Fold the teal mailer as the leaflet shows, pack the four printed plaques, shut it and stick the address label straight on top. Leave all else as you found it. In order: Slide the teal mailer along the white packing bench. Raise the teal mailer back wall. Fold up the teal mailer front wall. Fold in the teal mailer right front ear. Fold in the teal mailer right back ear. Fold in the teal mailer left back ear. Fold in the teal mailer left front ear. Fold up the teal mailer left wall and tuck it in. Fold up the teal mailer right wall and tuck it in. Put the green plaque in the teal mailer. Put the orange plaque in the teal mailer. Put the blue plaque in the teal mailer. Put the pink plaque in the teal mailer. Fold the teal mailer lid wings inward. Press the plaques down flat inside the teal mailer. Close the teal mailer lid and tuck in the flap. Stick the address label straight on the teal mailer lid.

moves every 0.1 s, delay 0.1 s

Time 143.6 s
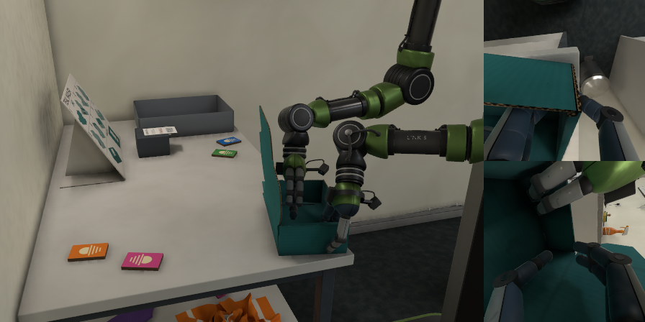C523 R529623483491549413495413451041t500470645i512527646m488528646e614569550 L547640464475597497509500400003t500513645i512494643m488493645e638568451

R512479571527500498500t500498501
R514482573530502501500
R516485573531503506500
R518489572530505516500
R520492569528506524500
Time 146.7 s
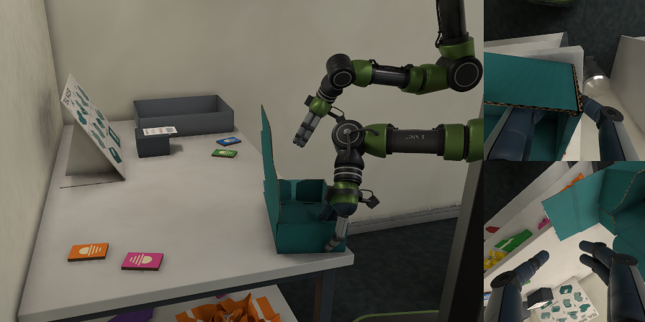C523 R542615566451583476486465407046t500468646i512530646m488531647e654564569 L546640465475597498509500400003t500514645i512494643m488493645e638569455

L508503490 B501499495
L506503493500499499500
hold
hold
hold
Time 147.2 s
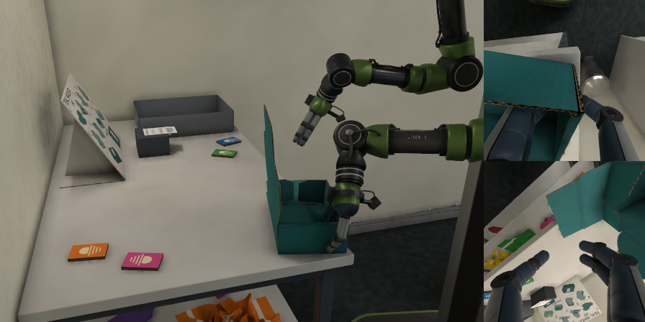C523 R543615567450583476485465407046t500468646i512530646m488531647e654564569 L547640464475597498510500400003t500514645i512495643m488493645e639568455

hold
R511513496506501506500 L500502500500500500500t500475488i500527481
R522527493512500513500 L501504500
R536543489515495520500 L501507500
R542552488514488525500 L501509499
R541559489510481526500 L501510499
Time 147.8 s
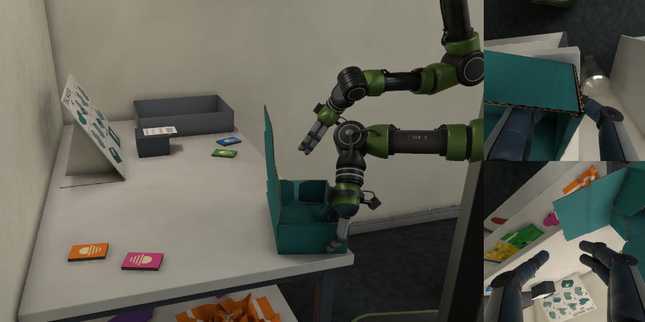C523 R550625565438577486492476403046t500468646i512530646m488531647e665558581 L547641464475597497510500400003t500514645i512495642m488493645e639568455

R534562490505478524500
R519562491501481518500 L501510499t500470482i500516493m500519490
R502557493499487513500
R482541494499493508500
R469522496
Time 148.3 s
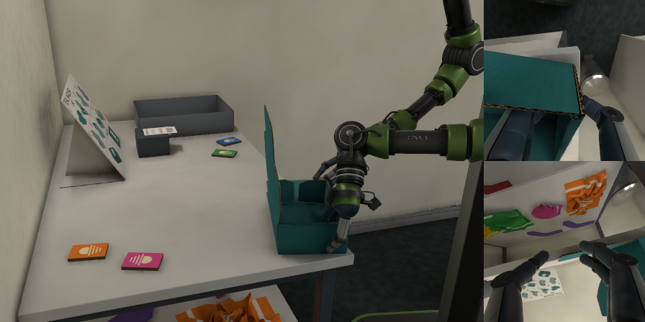C523 R559650561423557473522485404046t500468646i512530646m488531647e663559583 L547641464474597497510500400002t500513644i512494643m488493645e639568455

R467499498499498501500
R472480499499498499500
R481464498498497497500
R488455495497496495500
R492450490496495493500
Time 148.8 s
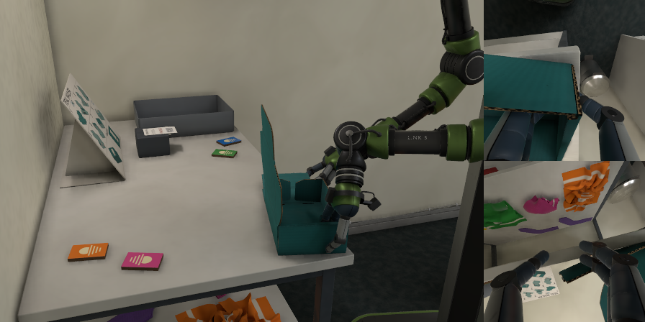C523 R548645560424557469526483405046t500468646i512530646m488531647e664560575 L547641464474597497510500400002t500513644i512494643m488493644e638568455

R494450484496494492500
R494452477495494490500m500501500
R495456471495494489500
R495461464496495488500
R496467459497496487500
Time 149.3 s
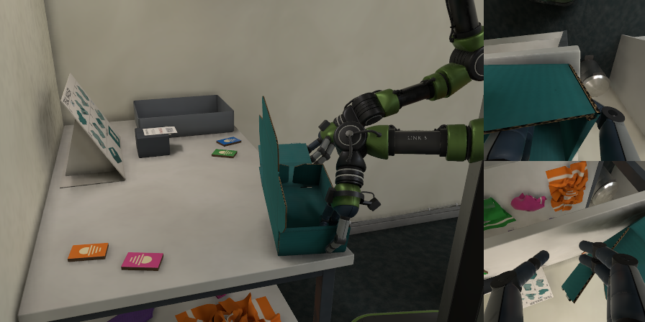C523 R546625552434564460530473408045t500468646i512530646m488529646e666558578 L547641464475597498510500401003t500515645i512494643m488495643e638568455

R497473454498498486500m500503500
R497479451500499484500m500504501
R496487448503501483500
R495496447506503481500m500505501
R493508451508504480500
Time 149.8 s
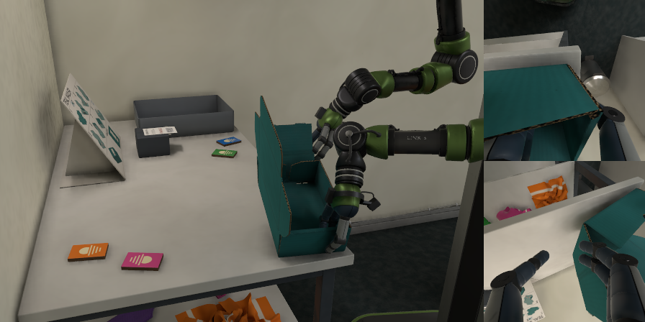C523 R545615532450576458525467409045t500468646i512530646m488530647e649564582 L547641464475597498511501401003t500515645i512493643m488496643e638568455

R491518457510505480500
R491528466511505481500i500504501
R490535471512504483500i500509503m500518504
R491536477511503486500i500514504m500531507 Li500517492m500513493
R492530483509502490500i500516504m500542510
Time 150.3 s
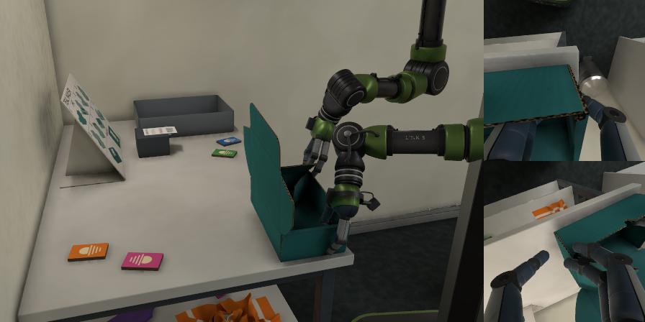C523 R542624521470591472510474404026t500468646i512521644m488501636e627569569 L547641463476597496512499401003t500517645i512495643m488499642e638568455

R495521486506501494500i500519504m500552511
Ri500521504m500559511
R498511490i500521504m500562512
Ri500523503m500569510
Ri500524503m500573508
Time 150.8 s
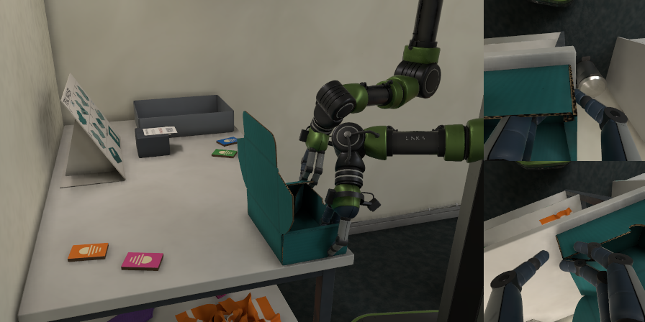C523 R541628519476595479508480402027t500468646i512523645m488500634e623569566 L547641462476597495512498401003t500518645i512496643m488499642e637568455

Ri500525503m500573508
Ri500525502m500573507
Ri500526502
Ri500527501
Ri500505500m500554500
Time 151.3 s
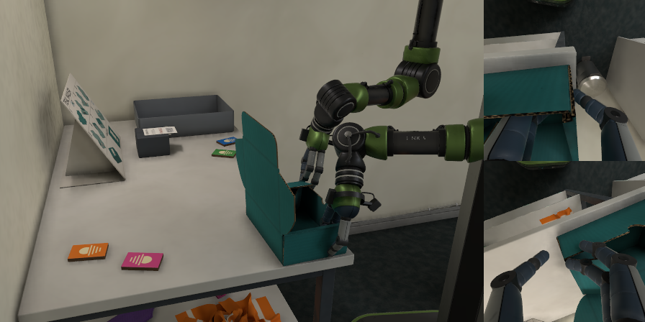C523 R541629518476595478509479403058t500468646i512544648m488541647e623569566 L547641463476597496512499401003t500517645i512493644m488499642e638569455

Ri500487499m500517496
Ri500484499m500477503
Ri500484498m500463504
Ri500489498m500466502
Ri500493499m500480500
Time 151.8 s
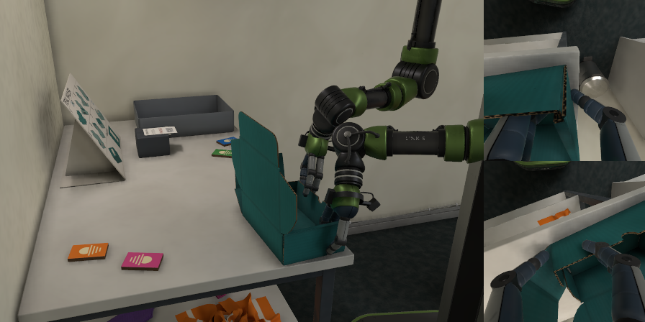C523 R540630517477595478508480402053t500468646i512531646m488545647e622569565 L547641463476597497511500401003t500516644i512492644m488498642e638569455

hold
hold
R501493506t500498500i500502500m500501500
R503484512i500504501m500501500
R503472516i500505501
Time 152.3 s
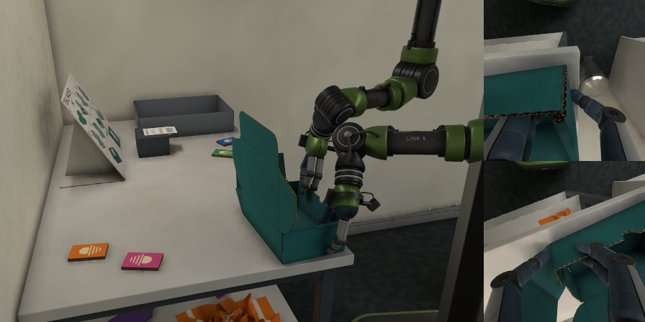C523 R540629518477595479508480402046t500467646i512527646m488532647e623569566 L547641463475597497511500401003t500515644i512492644m488497642e638568455

R503463517500500501500i500505501
R498456520i500503500
R493452522i500502500
R488452524
R486457523
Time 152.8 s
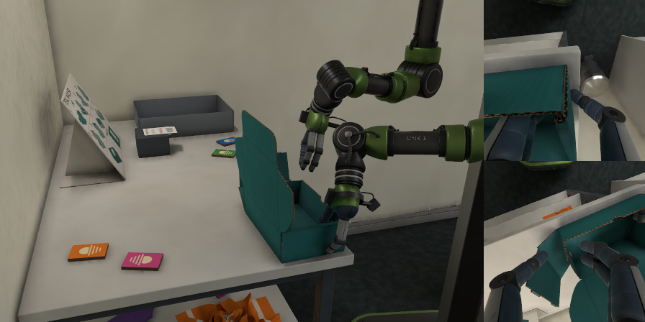C523 R540612526476595478508480402049t500466646i512533647m488532647e625569568 L547641463475597497510500401003t500515644i512492644m488497643e638568455

R490472517
R495486509
R499496503
hold
hold
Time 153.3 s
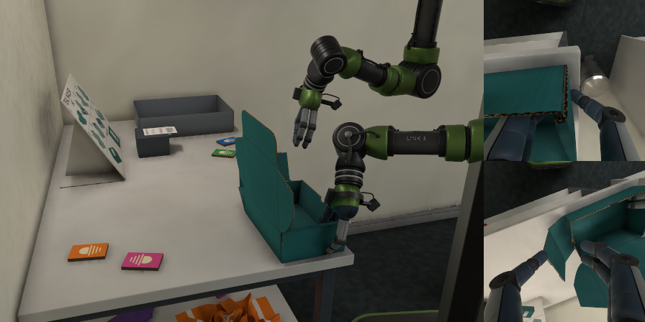C523 R536602531476595479508480402049t500466646i512533647m488532647e624569567 L547641463475597497510500401003t500515644i512492644m488497643e638568455

hold
hold
hold
R499500500
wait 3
R489503509496495502500
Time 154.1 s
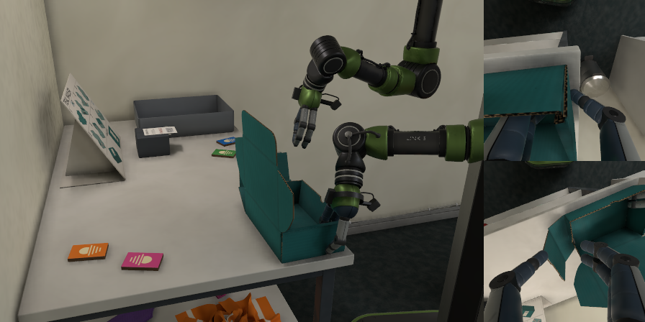C523 R536603531476595479508480402049t500466646i512533647m488532647e624569567 L547641463475597497510500401003t500515644i512492644m488497643e638568455

R477507520492489503500
R463511532487482505500
R455513538485479507500
R453518539485479508500
R456523534487481508500
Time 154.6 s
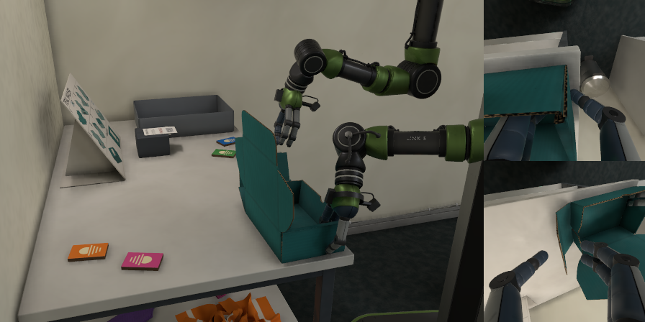C523 R522607543478588457532465412049t500466646i512533647m488532647e623569567 L547641463475597497510500401003t500515644i512492644m488497643e638568455

R465532521491487506500 Lt500469484m500516492
R476538507495492505500
R489536492
R499527480500499501500
R506512471501501500500
